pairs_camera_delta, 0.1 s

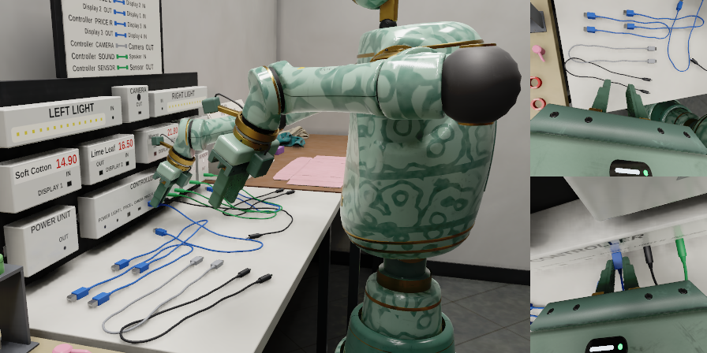R -281 64 1348, -50 81 32, 28 -21 94, 15. L -70 35 869, -40 78 48, 59 -19 78, 28. Base. Camera 425, 0 -98 -22

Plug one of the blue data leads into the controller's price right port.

R: position x=+0 y=+1 z=+0 grip=+13
